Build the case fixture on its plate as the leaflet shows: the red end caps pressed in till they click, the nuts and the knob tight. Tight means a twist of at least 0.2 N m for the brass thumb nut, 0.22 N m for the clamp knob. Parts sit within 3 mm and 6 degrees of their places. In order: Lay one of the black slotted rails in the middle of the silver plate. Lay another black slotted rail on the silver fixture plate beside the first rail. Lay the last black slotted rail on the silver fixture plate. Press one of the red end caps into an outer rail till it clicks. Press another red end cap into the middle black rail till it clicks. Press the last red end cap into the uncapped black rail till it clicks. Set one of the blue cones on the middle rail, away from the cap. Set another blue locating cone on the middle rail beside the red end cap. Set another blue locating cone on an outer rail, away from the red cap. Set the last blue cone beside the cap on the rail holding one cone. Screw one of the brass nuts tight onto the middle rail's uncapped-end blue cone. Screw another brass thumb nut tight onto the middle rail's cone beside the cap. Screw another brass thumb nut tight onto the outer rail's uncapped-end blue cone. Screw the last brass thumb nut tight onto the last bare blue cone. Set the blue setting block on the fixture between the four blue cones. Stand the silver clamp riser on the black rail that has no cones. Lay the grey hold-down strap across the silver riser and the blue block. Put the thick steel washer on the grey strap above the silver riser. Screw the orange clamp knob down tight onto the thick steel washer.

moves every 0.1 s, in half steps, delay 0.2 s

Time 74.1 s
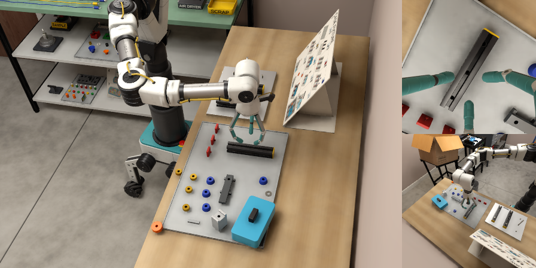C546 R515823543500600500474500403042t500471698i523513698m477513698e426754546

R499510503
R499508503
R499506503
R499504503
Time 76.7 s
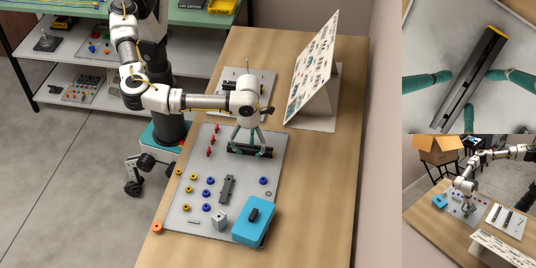C546 R515837543500600500474500403055t500466700i530517699m470517699e426759546

Ri491495500m509495500
Rt500507500i494496500m506496500
Rt500510498i493494499m507494499
Rt500514497i492492498m508492498
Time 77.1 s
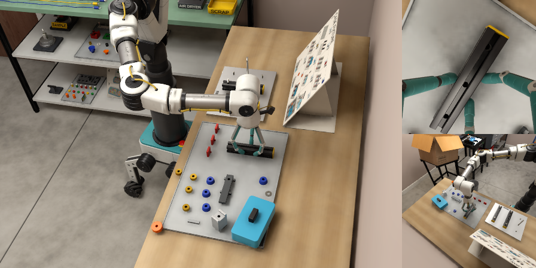C546 R515837543500600500474500403038t500474700i521514700m479513700e426759546

Rt500517496i492490498m508491497
Rt500519495i492489497m508489497
Rt500520494i493487496m507488495
hold
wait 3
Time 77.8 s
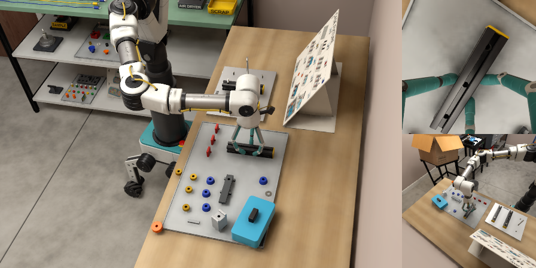C546 R515837543500600500474500403034t500475700i519513700m481513699e426759546

R499478503
R499456503e499480498
R499420504
R499394509
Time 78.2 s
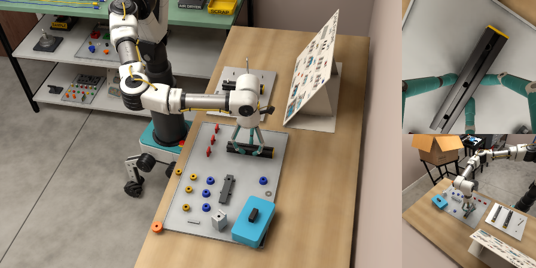C546 R515836542500600500474500403034t500475700i519513700m481513699e426759546

R500378525
R501378544
R501398576
R504422602
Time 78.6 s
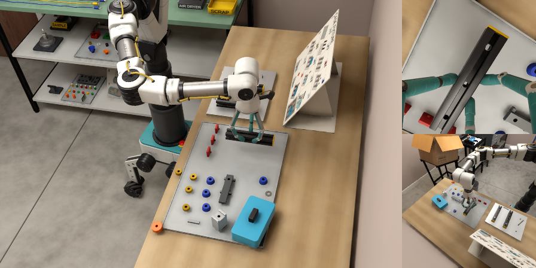C546 R515818544500600500474500403034t500475700i519513700m481513699e425753545

R505454623
R504476632
R503490637
R503496637e537498510
